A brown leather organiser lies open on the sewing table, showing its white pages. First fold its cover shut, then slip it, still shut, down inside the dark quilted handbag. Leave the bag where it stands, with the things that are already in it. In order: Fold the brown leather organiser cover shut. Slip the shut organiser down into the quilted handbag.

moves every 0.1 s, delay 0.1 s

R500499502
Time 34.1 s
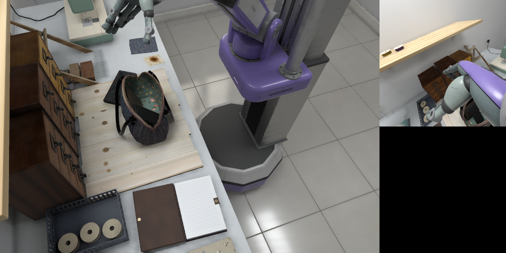C557 R464606383468561428413510548093t515490622i521603619m504605623r487605619l472601598e516593421

R500501501
R500506501e499507500
R500513501e500514500
R500520502e500521500
R499525502e499526500
R499530501e500530501
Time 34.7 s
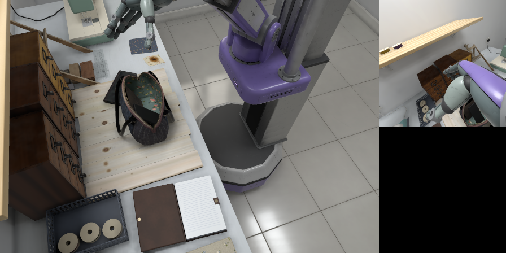C557 R464612383468561428413510548093t515490622i521603619m504605623r487605619l472601598e516601421

R500531501e500531500
R500527501e501527500
R500523502e500524501
R500522502e500523500
R500523502e500524500
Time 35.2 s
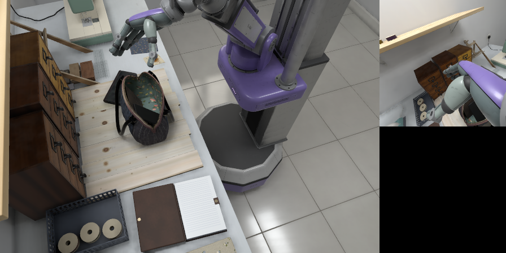C557 R464626383468561428413510548093t515490622i521603619m504605623r487605619l472601598e516614421

R500524501e500525500
R500524501e500525500
R500524501e500525500
R500525502e500526500
R499523502e500524500
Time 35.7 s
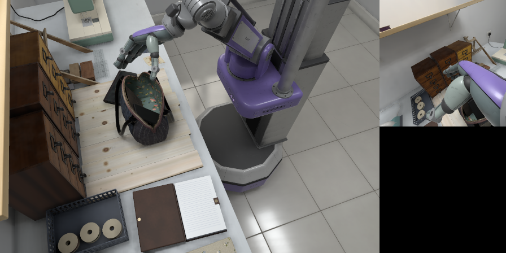C557 R464638383468561428413510548093t515490622i521603619m504605623r487605619l472601598e516626421

R499518502e499520500
R500511501
hold
hold
hold
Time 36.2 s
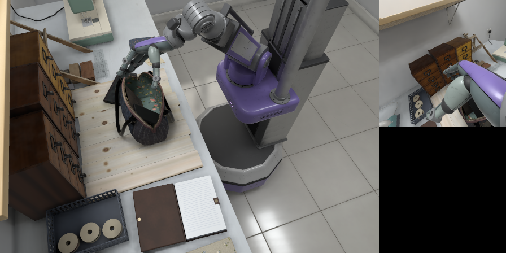C557 R464644383468561428413510548093t515490622i521603619m504605623r487605619l472601598e516632421

hold
hold
R499505499499501498500t500502500i500498501m500498500r500498500l500498501
R499511497499502496500t500506500i500495502m500494500r500494500l500496502
R498521492498504493500t500509500i500492502m500491500r500491500l500494503
R497530488498505489500t500510500i500490503m500489500r500490500l500494503
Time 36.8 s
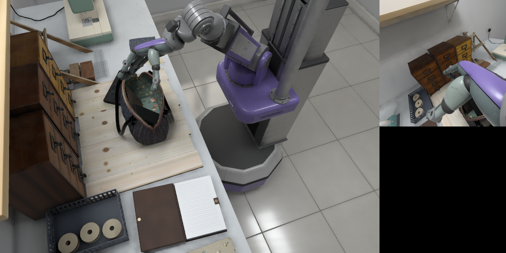C557 R463647381469562428414514549092t515494622i521600620m504601623r488601620l472599600e515634419

R495541483497507486500t500511500i500490502m500489500r500489500
R495546481497508484500t500511500m500489500r500490500l501495502
R495548480496508483500t500504500i500493501m500495500r500496500l501494502
R496548480496508482500t500502500m500496500r500496500l500494502
R496548480496508482500l500496502
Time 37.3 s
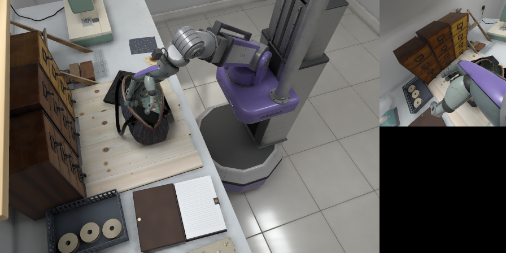C557 R461669372475564427427537557065t515507622i521587623m504587623r488588620l472590604e508645409

R496549480496508482500t500501500l500501500
R495548480497508483500t500499500l500501500
R495549480497508483500t500506500i500496500m500498500l500499500
R495548480497508483500t500501500i499500500m500499500l500499500
R495548480496509483500t500504500i500499500l500498501
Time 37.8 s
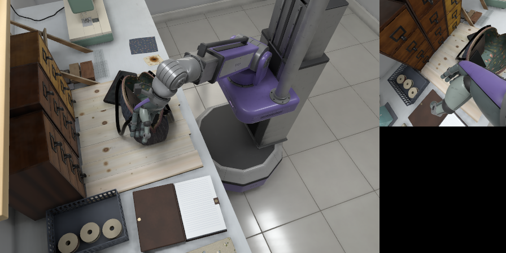C557 R460693361484565426450559563060t515510622i521584623m504585623r488586620l472588605e498658399

R495549480496509482500t500499500i500502500m500501500
R495549480496508482500
R494548481496507483500
R492546481496507484500
R491542483497507485500
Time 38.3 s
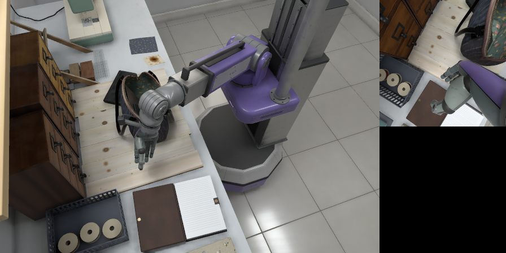C557 R457718351492563423479574563061t515510622i521585623m504585623r488586620l472587605e485675390

R491538485497506487500
R491532488497505489500
R492525491498504491500
R494517494499502494500
R497511496499501497500
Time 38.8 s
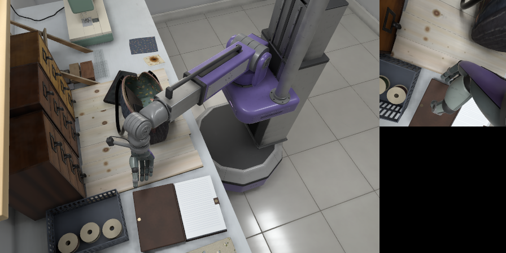C557 R453734344497561421500579561061t515510622i521585623m504585623r488586620l472587605e474686385

hold
hold
R500499501500500499500
hold
R500499501500500500500
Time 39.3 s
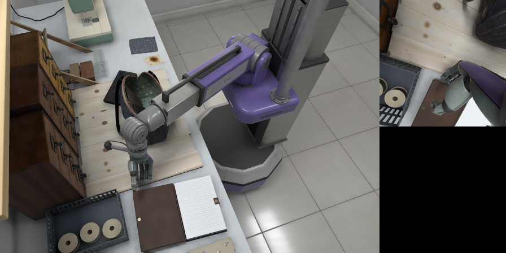C557 R452736343498560420502580560061t515510622i521585623m504585623r488586620l472587605e473688384

hold
hold
R500501500
R501503500
R501504500
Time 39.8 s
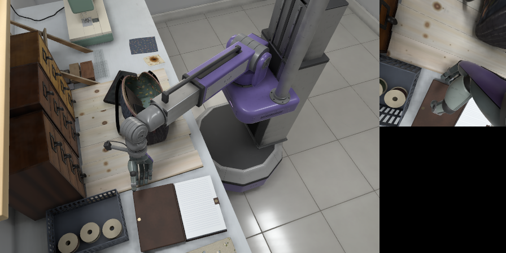C557 R452736343498560420501580560061t515510622i521585623m504585623r488586620l472587605e474688384

R501504500
R501504500
R501505500
R500504501
R500504501
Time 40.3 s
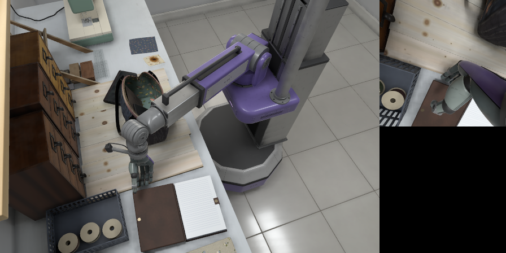C557 R452740342498560420501580560061t515510622i521585623m504585623r488586620l472587605e474691384

R500504501
R501505501
R501505501
R500505501
R500505501
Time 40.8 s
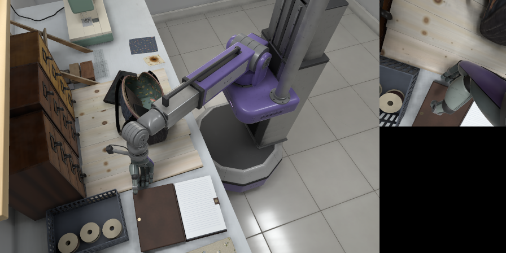C557 R453742342498560420501580560061t515510622i521585623m504585623r488586620l472587605e474693384

R500505501
R500498501
Ri500506499
Ri500506499m500504500
Ri500505499m500501500
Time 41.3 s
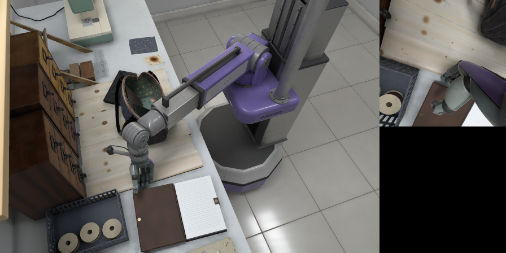C557 R452743342498560420501580560060t515510622i521584623m504585623r488586620l472587605e474693384

hold
hold
R501499499500501500500
R502498497i500505500
R502499494
R503501491501500500500
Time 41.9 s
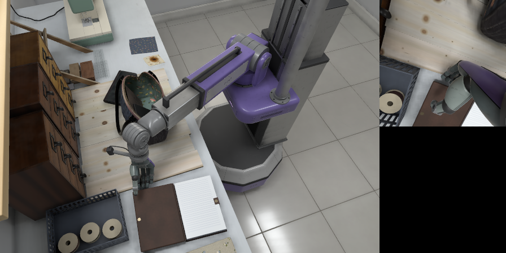C557 R453742341497560420502580560062t515509622i521588623m504586623r488586620l472587605e474693383

R503503489502500500500
R504503488502499501500i500498500
R504501489502497503500i500497500
R505500489501495506500i500497500
R505498493499493509500
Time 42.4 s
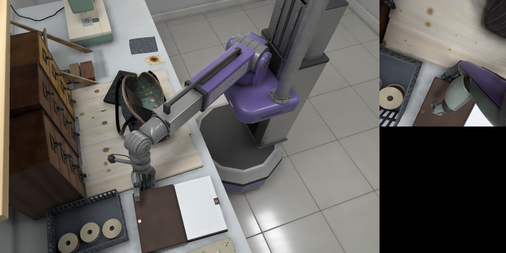C557 R455744335498563422496577563062t515509622i521586623m504586623r488586620l472587605e476693376

R506497496497490512500
R507494499496489514500
R507492501496488515500
R507489503496488515500
R507487504497487516500
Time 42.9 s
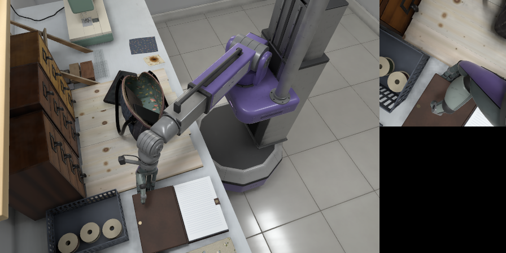C557 R457741334499559419468576556062t515509622i521586623m504586623r488586620l472587605e486694380

R507486504497487516500
R507486504498487516500l500501500
R508487504499488515500
R510486505501487515500t500499500i500500501m500501500r500501500
R511485505503487515500
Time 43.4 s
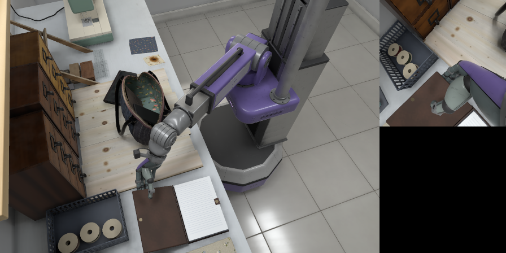C557 R461735336502557418437564544062t515509622i521587623m504586623r488586620l472587605e495693386

R511485505504487515500r500502500l500501500
R512485504504487515500
R512485505505487515500t500499500i500499500m500501500
R512486505505487514500l500501500
R513486505506486514500t500498500i501500500m500502500r500501500l500501499
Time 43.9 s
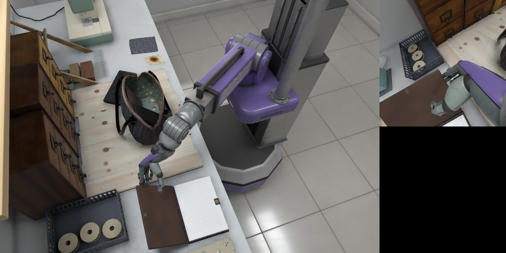C557 R467728338504565424415542532065t515508622i521588623m504587623r488588620l472588605e504690390

R515486506507486512500i500501500
R517485506509486512500r500502500l500501500
R518486507510487511500t500499500i500501500m500501500l500501500
R518487507511487510500t500499500m500501500l500501499
R519487507512487509500t500498500i500501500m500502500r500502500l500502499
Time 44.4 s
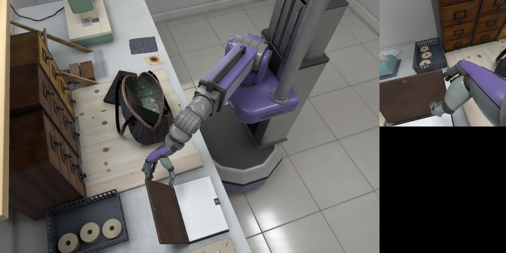C557 R475722341506577437403521515068t515506622i521590623m504589623r487590620l472590604e512685393

R520487506512486508500r500501500
R522486507513486505500t500497500i500502500m500503500r500502500l500502499
R524487508514486502500t500499500m500501500l500501500
R526487507515486500500t500497500i501503500m500503500r500503500l500502499
R527489505515486499500m500502500
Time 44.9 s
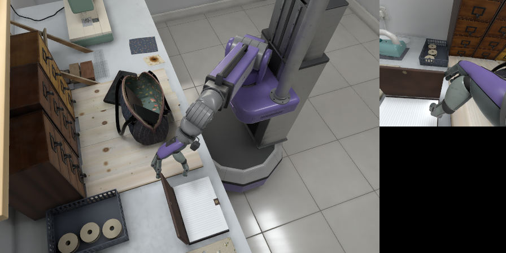C557 R486716345512590458401511496074t515503622i521592622m504592623r487592620l472592603e519677393

R527493502516488497500
R527496499517490496500i500499500
R528498496518491495500i500499500
R528500495517492494500
R530504494514495492500
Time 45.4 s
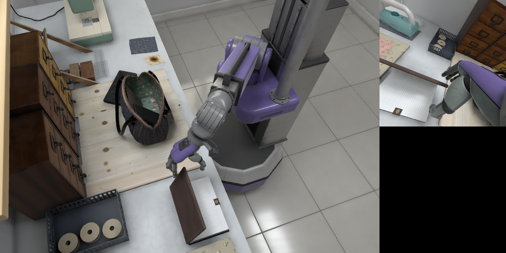C557 R501715345523597488404521483077t515501622i521593622m504593623r487594620l472594603e524670382

R529508493510497491500
R523512489505499491500
R512514484500500491500
R496516477494501493500
R482517471489503495500
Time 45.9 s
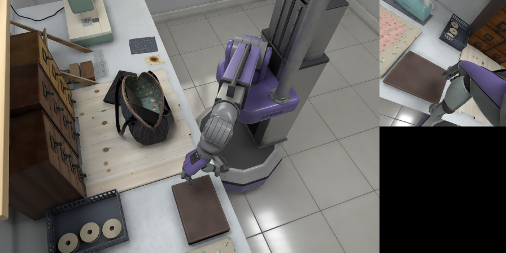C557 R509721339536593494408535483077t515501622i521593622m504593623r487594620l472594603e524673373

R475519468486504497500
R473519467485504497500
R473520467484504497500
R473519468484504497500
R478515474487503498500
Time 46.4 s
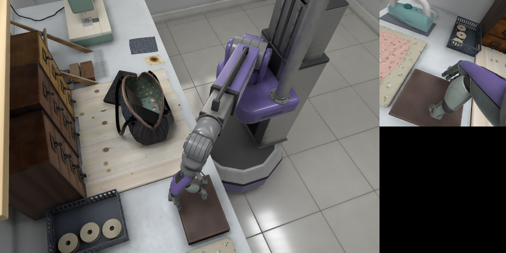C557 R497731322541587471409536480077t515501622i521593622m504593623r487594620l472594603e512683368

R484510482491502499500
R492505491494502500500
hold
hold
hold
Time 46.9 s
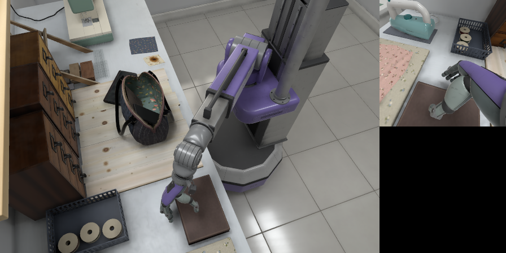C557 R493734316541583462409535479077t515501622i521593622m504593623r487594620l472594603e509688367

hold
hold
hold
R500498502
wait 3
R502504501500498500500
R504511501500497500500
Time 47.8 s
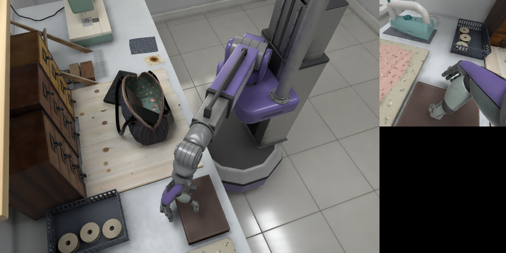C557 R493734317541583463409535478077t515501622i521593622m504593623r487594620l472594603e509688367

R507520501500496500500
R510525502500495500500
R516520504500495500500
R522512508
R527504511
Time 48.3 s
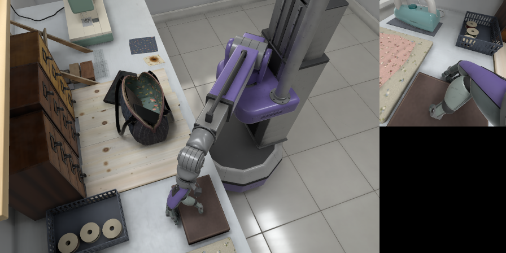C557 R500743318543584466410534472077t515501622i521593622m504594623r488595620l472594602e513696369

R529501512
R530500513m500499500
R530499513r500498500
R530499514
R529499513
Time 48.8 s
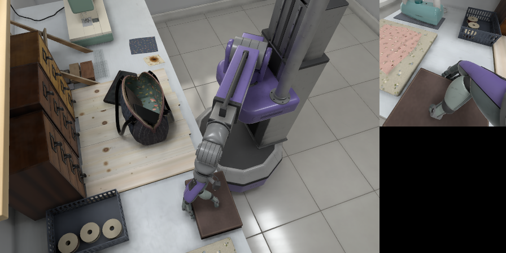C557 R514744324543584466410534472077t515501622i521593622m504594623r488594619l472594602e525696376

R523497511
R515493508m500498500
R507484504r500498500
R502477501501500502500
R503478502501501506500
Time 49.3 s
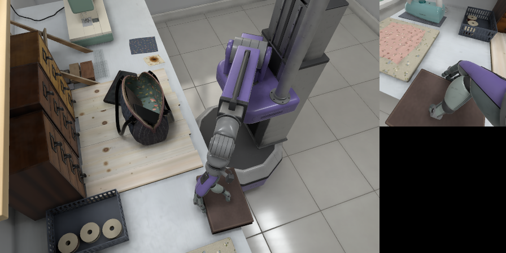C557 R521740327543584466410534472077t515501622i521593622m504593623r488594619l472594602e531694379

R508484504502502511500
R513492506503503514500m500501500r500501500
R516498507504504516500
R519502508504504518500
R520503508504504519500
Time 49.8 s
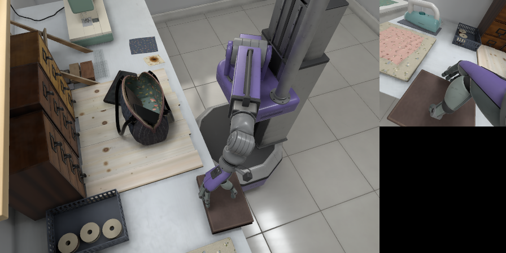C557 R526736329519593469403513478076t515502622i521593622m504593623r488593619l472594602e546691379

R522503508504504519500
R522503509504505519500t500502499i500499500m500499500r500499500l500499501
R523502509504505520500
R523499509504505520500t500501500i500497501m500498500r500498500
R523497509505505520500m500499500r500497500l500498501
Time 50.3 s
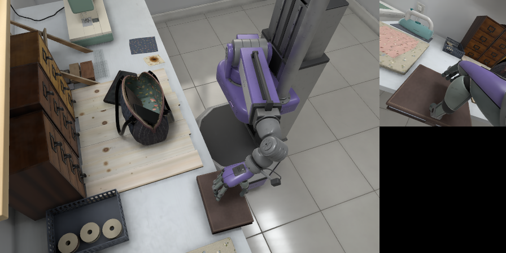C557 R536737333485596475403481486074t515503622i521591622m504592623r488592619l472593603e568697379

R522496509505505519500t500506501i499493501m500498500r500496500l500496502
R521499508505505519500t500501500i500497500r500499500l500499500
R519503507504504520500t500503500i500497500m500495500r500497500l500498501
R515507506504504520500t500502500m500495500r500497500l500497501
R513510506504505519500t500503500i500498500m500495500r500495500l500496501
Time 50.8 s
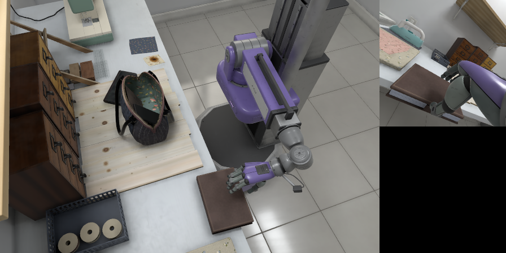C557 R544737337452586485414450491065t515506622i521586623m504588623r488588619l472589604e586707376

R510512505504505518500t500504500i500498500m500496500l500496501
R508512504504504517500t500504500i500496500m500496500r500496500
R506513503504504517500l500501500
R505513503504504517500t500503500i500497500m500497500r500497500l500501500
R504514503503504517500t500503500
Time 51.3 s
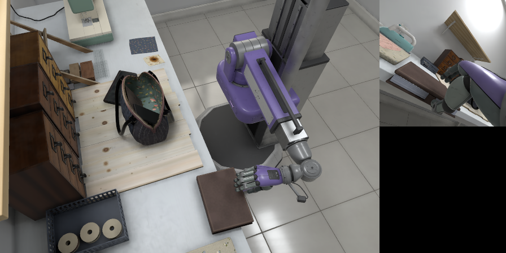C557 R548742340427568495432427492056t515512622i521582623m504582623r488583619l473587605e595724372

R503513503503504516500t500505499i500496500m500498500l500496501
R504514502503504516500t500499500i500499500m500499500l500499500
R503514502504504516500t500500499i500499500l500497501
R503513502503504514500t500499500i500502500m500501500
R501509503502503510500
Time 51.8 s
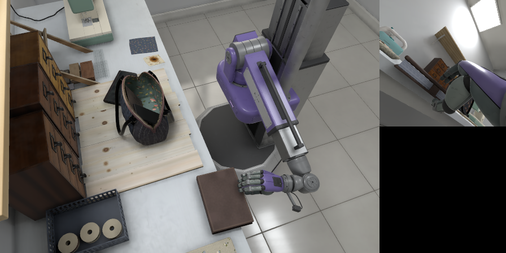C557 R549748341412548502452413491052t515514622i521580623m504581623r488582619l473584606e598739369

R501504502
R499501501
hold
hold
R500499501500500500500
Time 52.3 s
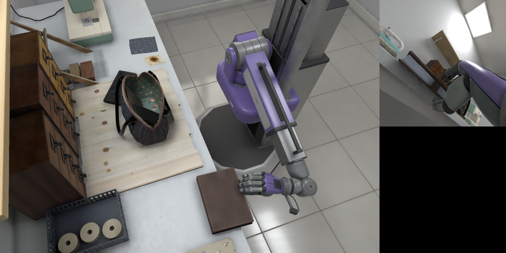C557 R549749341410543504457410491052t515514622i521581623m504582623r488582619l473583606e599745368

R498499500500501501500
R496500498500501502500
R491501495500502503500
R487501493500502505500
R483501491501503507500
R482501490501503507500
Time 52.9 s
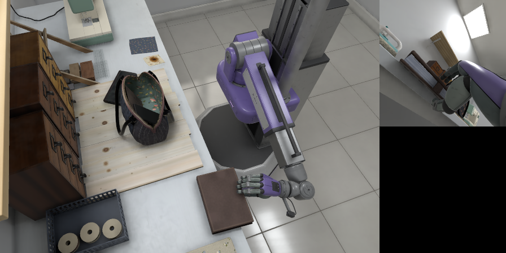C557 R546750339408537507462408492053t515514622i521581623m504582623r488582619l473583606e595748364

R484501491500503506500
R488501494500502505500
R493500496
hold
hold
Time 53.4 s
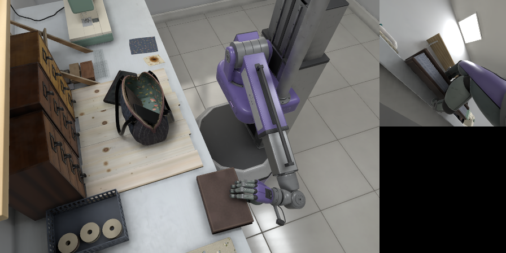C557 R540750336405530511470405493053t515514622i521581623m504582623r488582619l473583606e590752359

hold
Rt500503500i500495500m500496500r500497500l500497501
Rt500504500i500494500m500495500r500495500l500495501
Ri500494500m500495500r500495500
Rt500503500i500495500m500495500r500495500l500496501
Ri500496500m500495500r500495500l500497501
